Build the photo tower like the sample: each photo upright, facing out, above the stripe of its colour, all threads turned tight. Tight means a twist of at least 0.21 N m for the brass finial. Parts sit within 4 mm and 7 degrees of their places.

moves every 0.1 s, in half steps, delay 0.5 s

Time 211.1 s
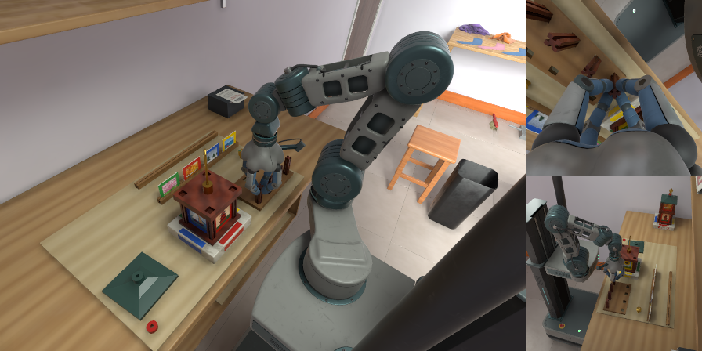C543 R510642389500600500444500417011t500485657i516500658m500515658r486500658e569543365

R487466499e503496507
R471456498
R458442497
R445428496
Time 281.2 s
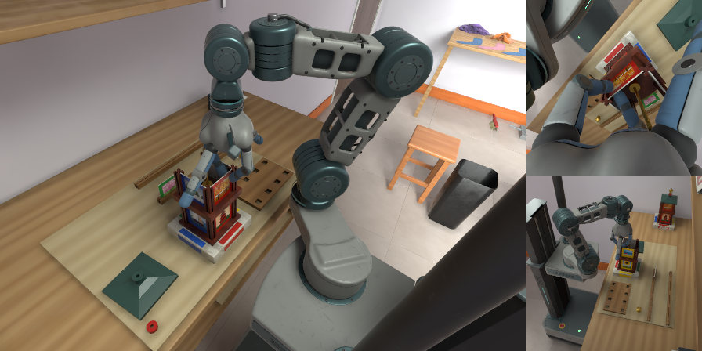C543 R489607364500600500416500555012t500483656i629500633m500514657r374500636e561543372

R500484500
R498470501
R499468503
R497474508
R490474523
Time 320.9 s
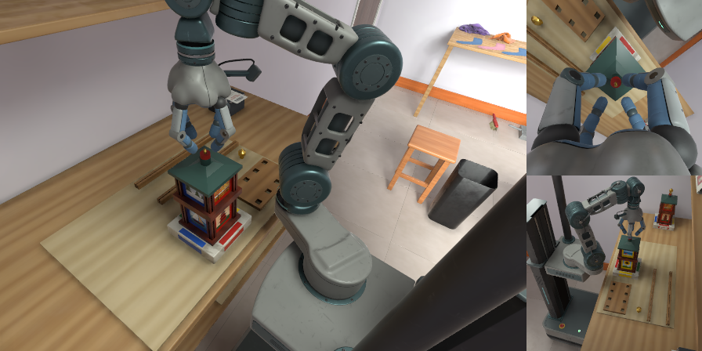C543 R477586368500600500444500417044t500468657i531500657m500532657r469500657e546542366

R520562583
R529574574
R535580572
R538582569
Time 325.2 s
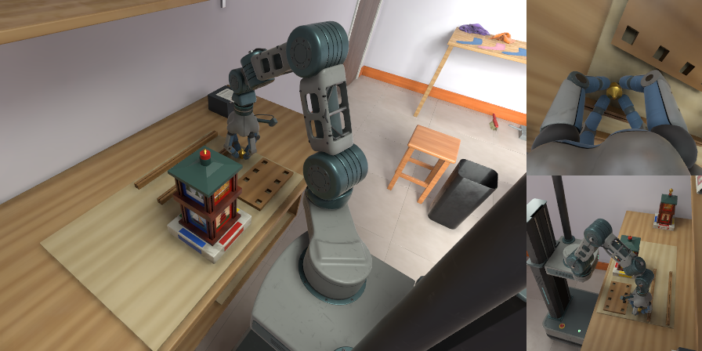C543 R495654443500600500420500441025t500478658i523500657m500523658r477500657e532549396

Rt500517493i479500488m500475488r523500488
hold
R500492500
R500478500
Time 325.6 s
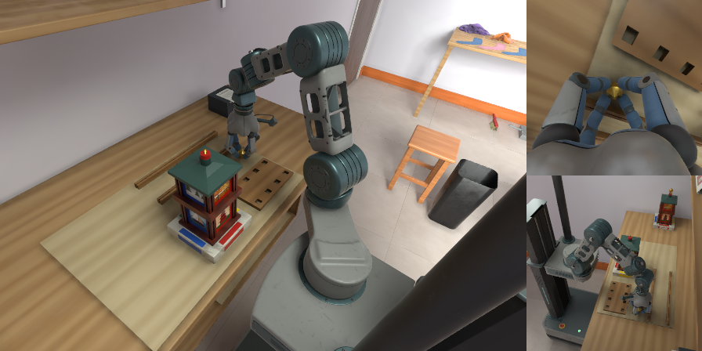C543 R495654443500600500420500441026t500478657i522500658m500523658r477500658e532549396

R498470494500496500500
R495470483500488500500
R490466465500476500500
R485454446500464500500
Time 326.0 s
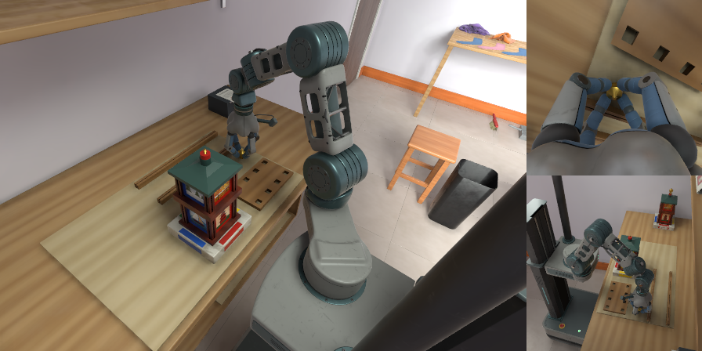C543 R495654443500600500420500441022t500481657i520500657m500521657r479500657e532548396

R482440432500454500500
R479432425500446500500e536484449
R480426422500440500500
R481424424499434498500
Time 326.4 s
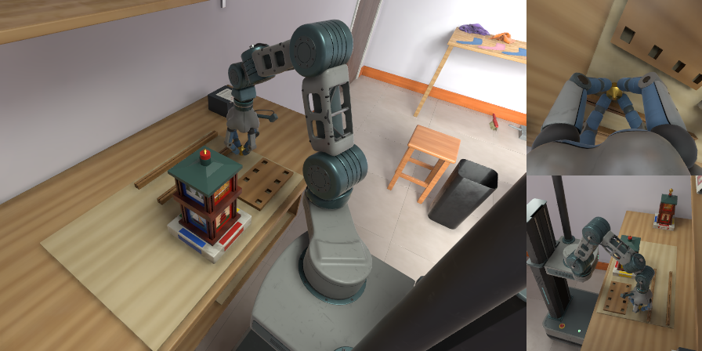C543 R494647439500600500425500434022t500481657i520500657m500521657r479500657e535546391

R479422426497430499500
R479422431497426499500
R486418437498424501500
R485416439500422500500
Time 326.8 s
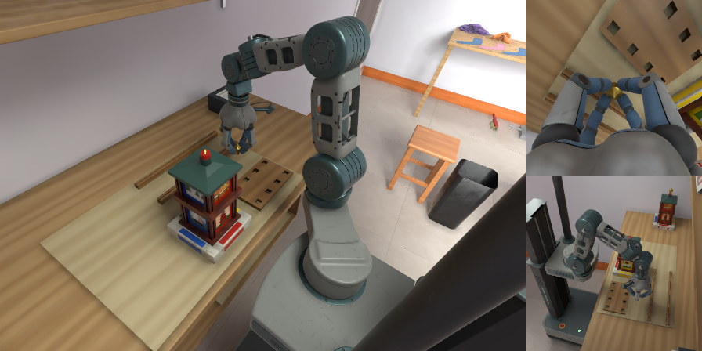C543 R490636426500600501450500413022t500481657i520500657m500521657r479500657e542542380

R485414441499428498500
R486410443499442498500
R487408445497458499500
R488410442497472499500
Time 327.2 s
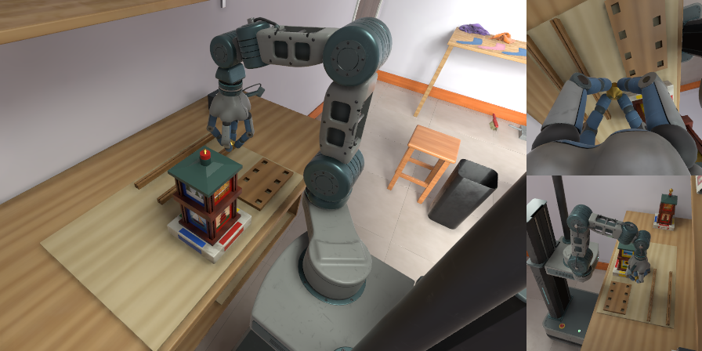C543 R486617410500600500506500400022t500481657i520500657m500521657r479500657e548541373

R489420440500468500500
R489434433500448500500
R488452425499434498500
R483470419499434498500
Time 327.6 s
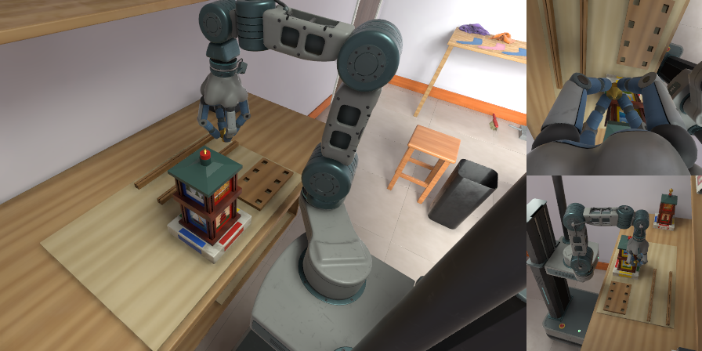C543 R484598397500600500547500412022t500481657i520500657m500521657r479500657e550541370

R484482420498442501500
R485490429498454501500
R489498444497466499500
R491502461499474498500
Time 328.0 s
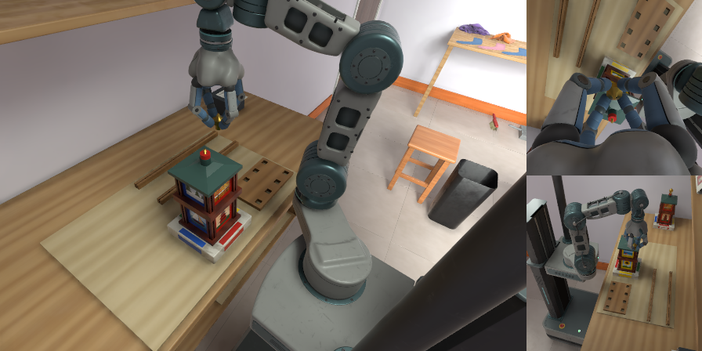C543 R482585386500600501570501429022t500481657i520500657m500521657r479500657e549541369

R495504476500484500500
R498508490
R499510498498498501500
hold
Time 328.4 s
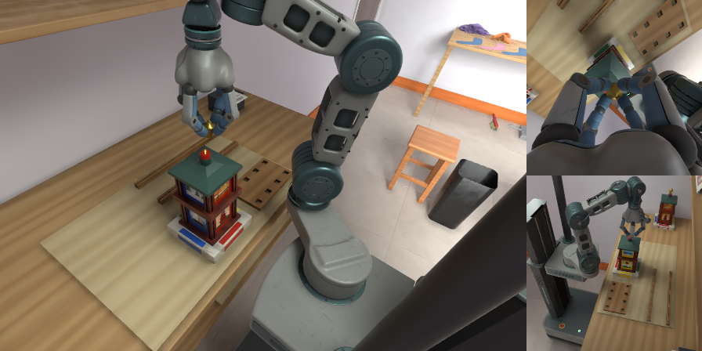C543 R478582369500600500593500463022t500481657i520500657m500521657r479500657e546541369

R500502500
hold
hold
hold
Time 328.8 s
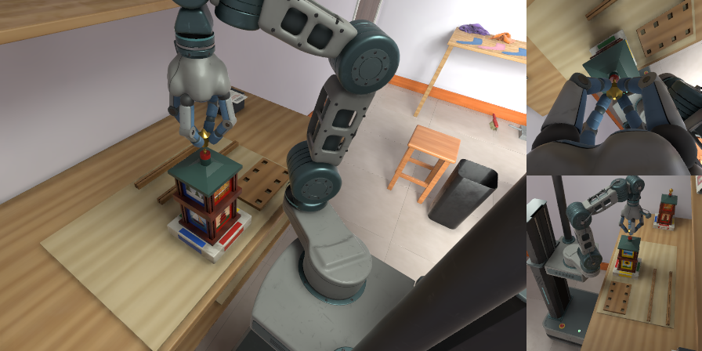C543 R478584366500600500595500470022t500481657i520500657m500521657r479500657e546541369

R501500502
R501502502
R501506502
R500508500
R500510500
R500508500t500514493m499477488r522500488
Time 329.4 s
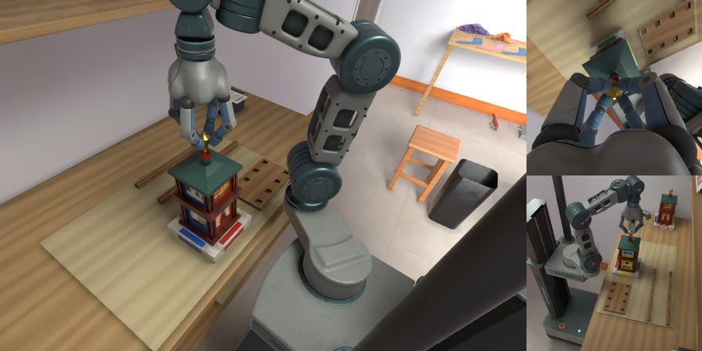C543 R478584366500600500595500470022t500481657i520500657m500521657r479500657e546541369

R500508500
R500508500
R500506500
R500500500
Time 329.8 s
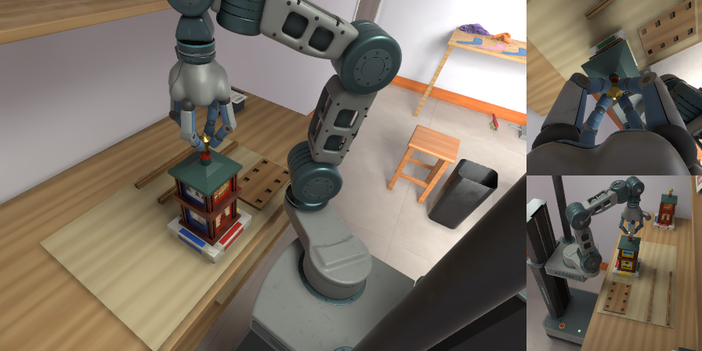C543 R478586366500600500595500470022t500481657i520500657m500521657r479500657e547541369

hold
hold
hold
hold
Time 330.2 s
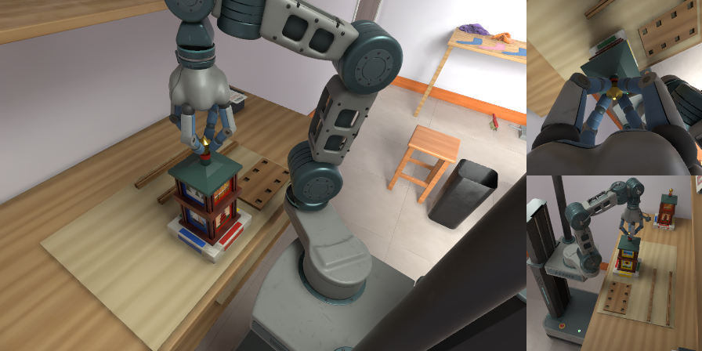C543 R477587366500600500595500470022t500481657i520500657m500521657r479500657e547541369

hold
R502500499500544500500
R502500499500588500500t500518491i475500485m499472484r527500484
R502500499500606500500i473500484m499471483r528500483
R502500499500608500500t500519490m499470482r529500482
R500500500500608500500m499470482
R500500500499608498500m499470483
R500500500499608498500m499470483
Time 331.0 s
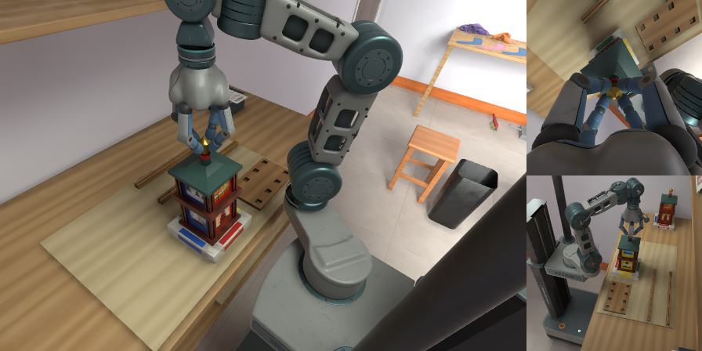C543 R477587366500600500582500443021t500481657i520500657m500521657r479500657e547541369

R500500500500608500500m499470483
R500500500500608500500m499470482
R500500500500608500500m499470483
R500500500500608500500m499470483
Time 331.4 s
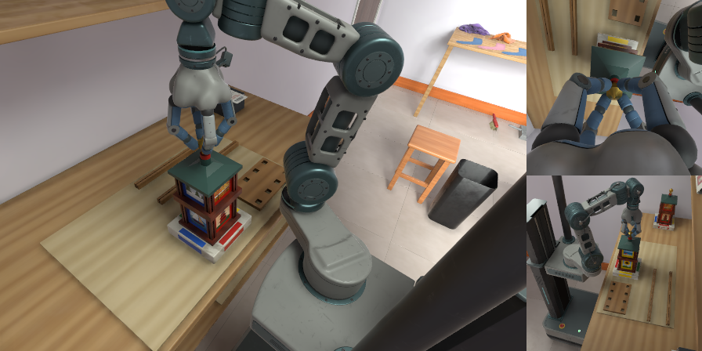C543 R478587366500600500518500402021t500481657i520500656m500521657r479500657e547542368

R500500500500608500500t500518491m499470483
R498500501499608498500m499470483e495500493
R498500501499608498500m499470483
R498500501500610500500m499470483
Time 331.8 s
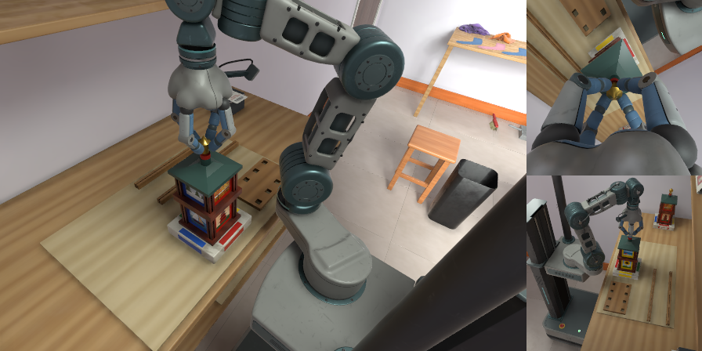C543 R478587366500600500436500424021t500481657i520500656m500521657r480500657e547542366

R498500501500610500500m499470482
R498500501500608500500m499471482
R498500501500608500500m499471483
R501500502500608500500m499471483
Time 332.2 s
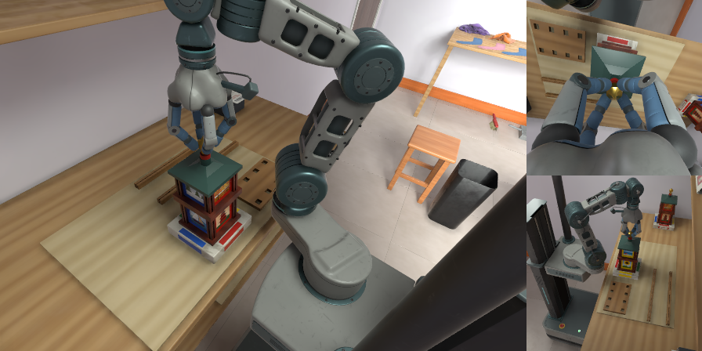C543 R478587366500600500400500492021t500481657i520500657m500521657r480500657e547543364

R501500502500608500500m499471483
R501500502500608500500m498471483e496504480
R501500502500608500500m498471483
R501500502500608500500m498471483
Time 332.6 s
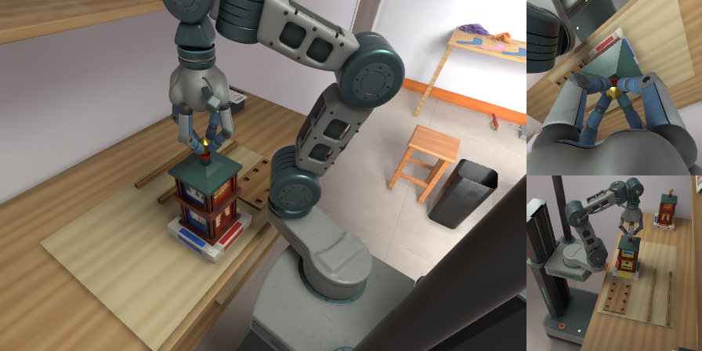C543 R478587365500600500424500565021t500481657i520500657m500521657r480500657e546544360

R501500502500608500500m498471483
R501500502500608500500m498471483
R501500502500608500500m498471483
R501500502500608500500m498471483e492504469
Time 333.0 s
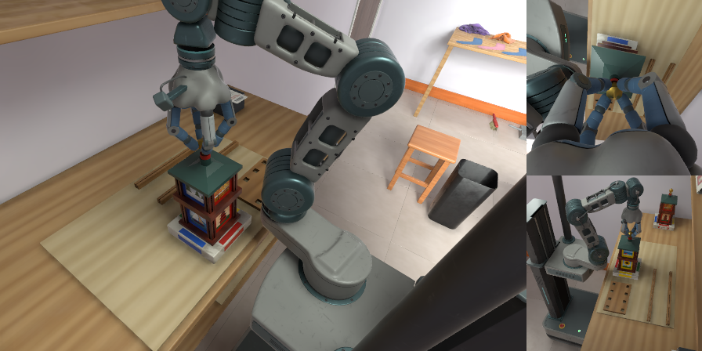C543 R478587365500600500482500598021t500481657i520500657m500521657r480500657e545545355

R501500502502608499500m498471483
R501500502502608499500m498471483
R502500499500600500500m498471483
R502500499500564500500m498471483
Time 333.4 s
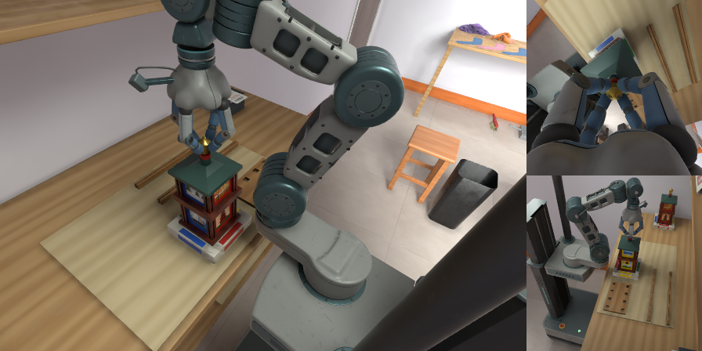C543 R477587366500600500557500582021t500481657i520500656m500521657r480500657e543546348

R502500499500524500500m498471483
Rm498471483
Rm498471483
Rm498471483
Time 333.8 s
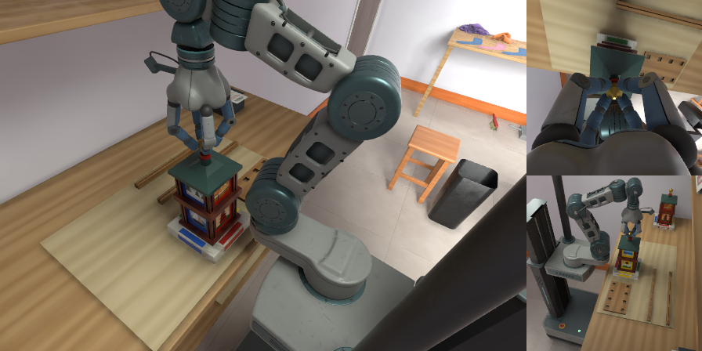C543 R477587366500600500598500519021t500481657i520500656m500521657r480500657e541546341

Rt500509496i486500493m499484493r515500492
Rt500499500i499500500m500499500r499500500
R502500499500496500500t500498500i502500500m500502500r498500500
R500502500500494500500t500496500i504500500m500504500r496500500
R500502500500472500500t500496499i504500499m500504499r496500499e507500517
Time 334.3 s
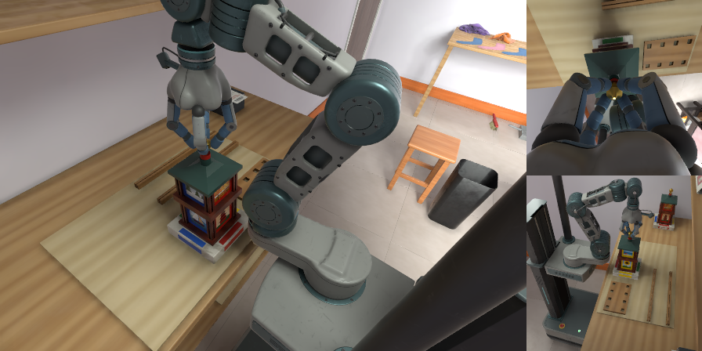C543 R477587366500600500600500508022t500480657i520500657m500521657r479500657e540546339

R500500500500436500500t500497500r497500500
R501498502500406500500t500498500m500502500r499500500
R500500500500394500500t500498500i501500500r499500500
R500500500500392500500i501500501m500501500r499500500
R500500500500392500500t500499500i501500501m500501500
R500500500500392500500i501500501r499500501e512494541
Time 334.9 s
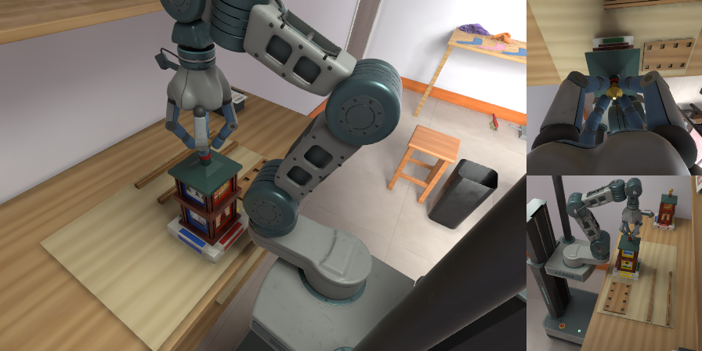C543 R477587365500600500597500522030t500476657i524500657m500525657r475500657e541546342

R500500500500392500500
R501500502498392501500
R500500500498392501500
R500500500500390500500
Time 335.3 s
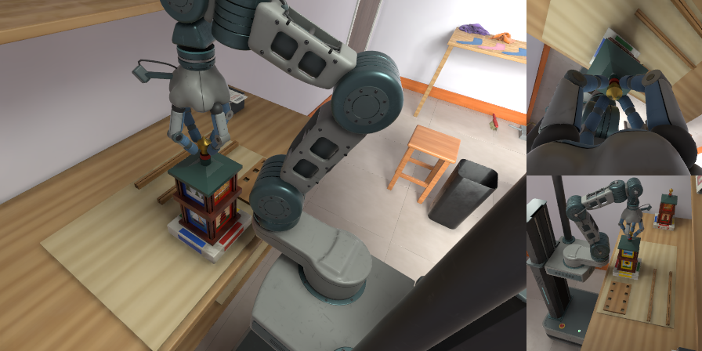C543 R478587366500600500547500588034t500473657i526500657m500526657r474500657e544546349

R500500500500390500500
R500500500500392500500
R500500500500392500500
R500500500500392500500
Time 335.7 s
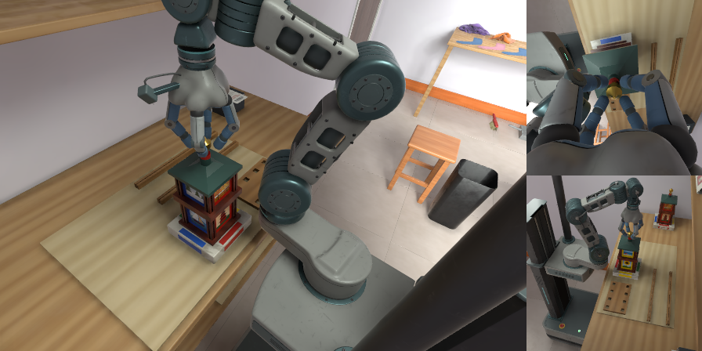C543 R478587366500600500480500598035t500473657i527500657m500527657r473500658e546545356

R500500500500392500500
R500500500500390500500
R500500500500390500500
R500500500500392500500
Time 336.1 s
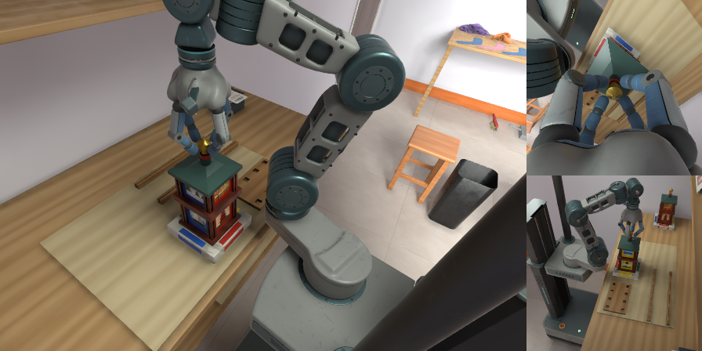C543 R478587366500600500416500554035t500473657i527500657m500527657r473500658e547544361

R500500500500392500500
R500498500500392500500
R500498500500390500500
R500500500500390500500
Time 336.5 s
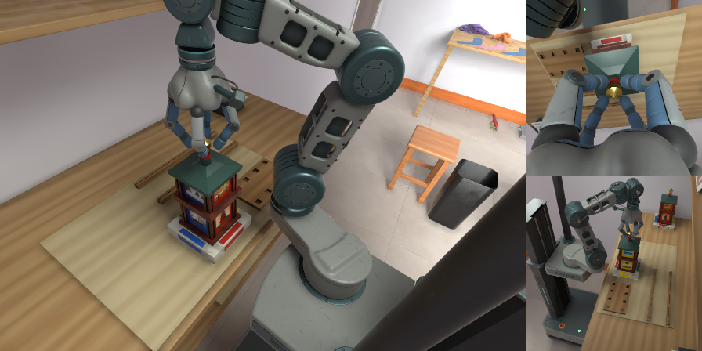C543 R478587366500600500405500468035t500473657i527500657m500527657r473500658e547543364

R500500500500390500500
R500500500500392500500
R500500500500392500500
R500500500500392500500
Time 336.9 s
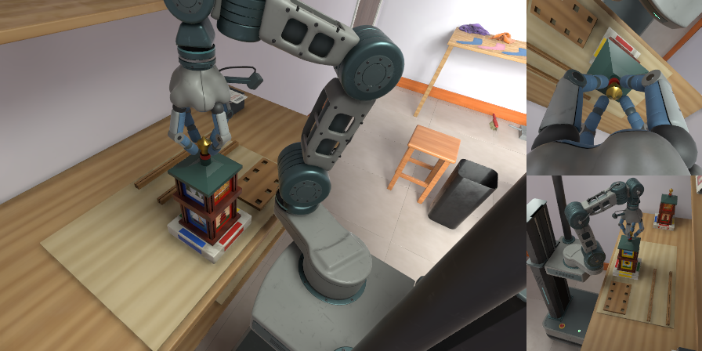C543 R478587366500600500447500415035t500473657i527500657m500527657r473500658e547542366

R501500502500390500500
R500500500501390502500
R500500500501392502500
R502500499500416500500
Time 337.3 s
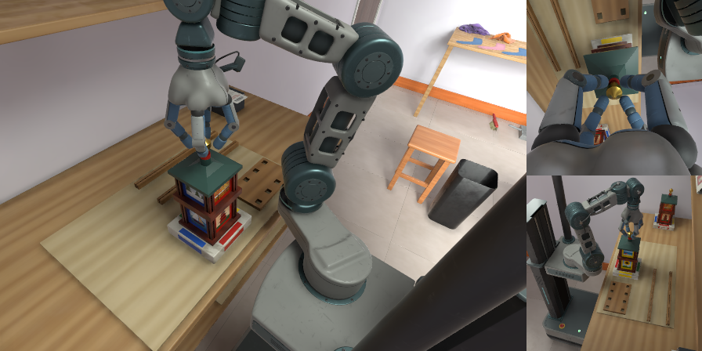C543 R478587366500600500524500403035t500473657i527500657m500527657r473500658e547542368

R500500500500456500500
hold
hold
Rt500504500i495500500m500495500r506500500
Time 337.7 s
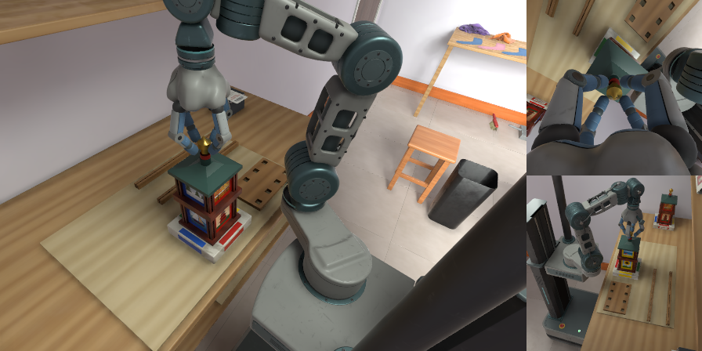C543 R478587366500600500586500449035t500473657i527500657m500527657r473500658e547541369

R500500500500504500500
Rt500504500i495500500
Rt500504500i495500500m500495500r506500500
R500500500500502500500t500504500i495500500m500495500r501500499
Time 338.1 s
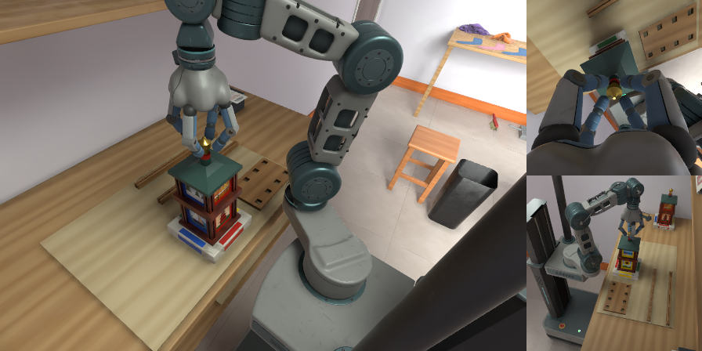C543 R478587366500600500597500476035t500473657i527500657m500527657r473500658e547541369

R500500500500510500500t500501500i498500499m500499499r503500499
R500500500500544500500t500507496i487500493m500488494r514500493
R500502500500580500500t500513492i477500487m500478487r524500487
R500500500500600500500t500514493i477500487m500478488r524500487
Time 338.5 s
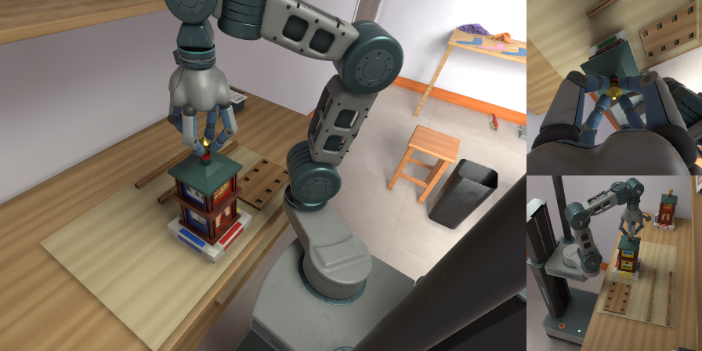C543 R478587366500600500597500474027t500477657i523500658m500523657r477500658e547541369

R500498500500606500500t500514493i475500486m500476487r526500486
R500498500500610500500t500516492i473500484m500474485r528500484
R500498500500610500500t500517491i472500483m500472484r529500483e499500503
R500498500500610500500
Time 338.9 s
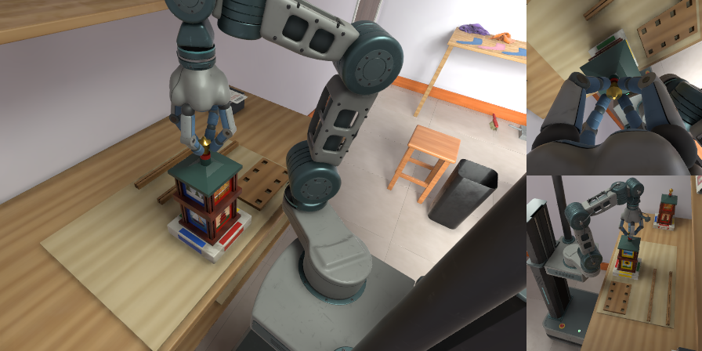C543 R478587366500600500585500447023t500479656i520500657m500521657r479500657e547541368

R500498500500608500500
R500498500500608500500
R500498500500610500500
R500498500500610500500
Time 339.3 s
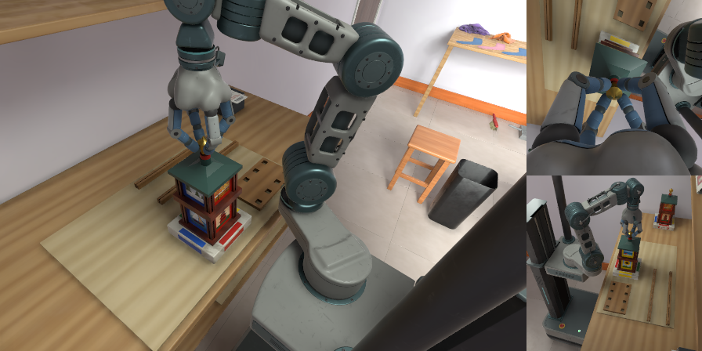C543 R478587366500600500532500405022t500480656i520500657m500520657r480500657e547542368

R500498500500610500500
R500498500500608500500
R500498500500608500500
R500498500500610500500
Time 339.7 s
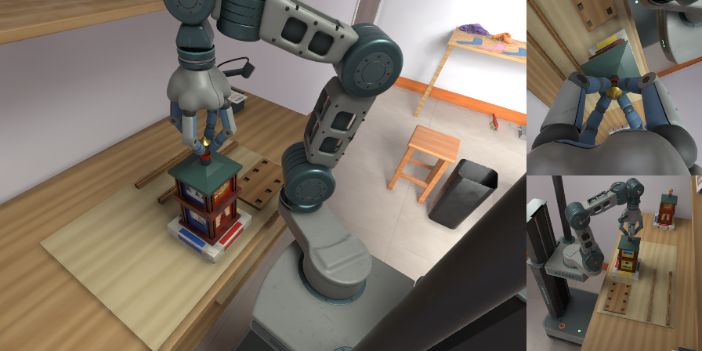C543 R478587366500600500455500411022t500480656i520500657m500520657r480500657e547542367

R500498500500610500500
R500498500500608500500
R500498500500608500500
R500498500500610500500
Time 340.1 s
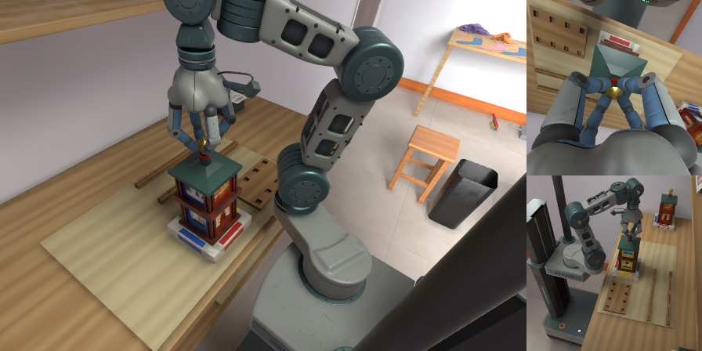C543 R478588366500600500405500469022t500480656i520500657m500520657r480500657e547543364

R500498500500610500500e498502484
R500498500500608500500
R500498500500608500500
R500498500500610500500
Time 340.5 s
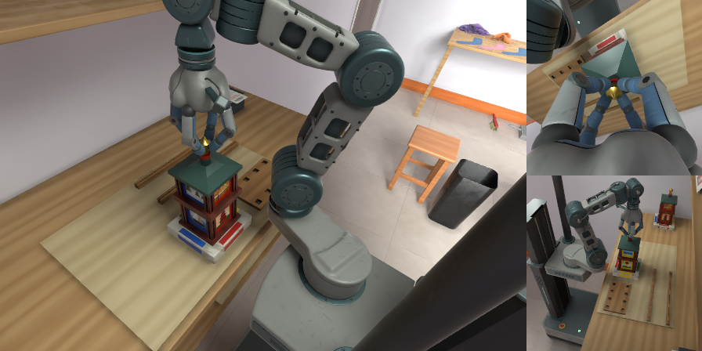C543 R478588366500600500411500546022t500480656i520500657m500520657r480500657e546544360

R500498500500610500500
R500498500500608500500
R500498500500608500500
R500498500500610500500e493504471
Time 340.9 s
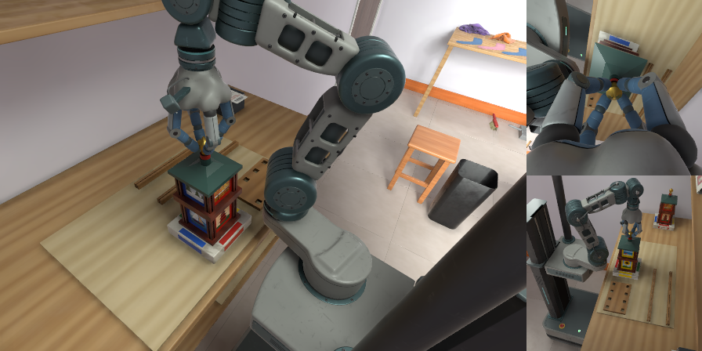C543 R478588366500600500471500596021t500480656i520500657m500520657r480500657e546545356

R500498500500610500500
R500498500500608500500
R500498500502600499500
R500498500502564499500
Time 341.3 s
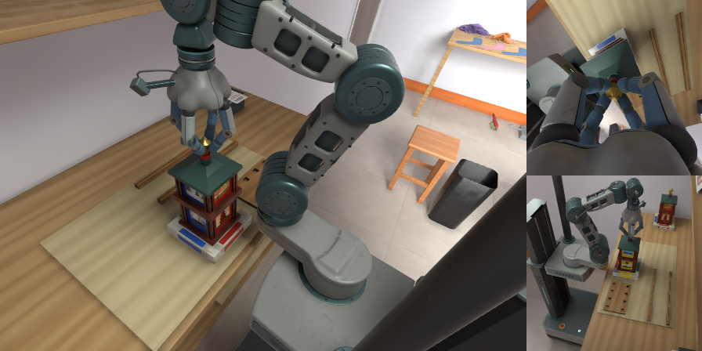C543 R478588366500600500548500588022t500480656i520500657m500520657r480500657e544546349

R500498500500526500500
hold
hold
hold
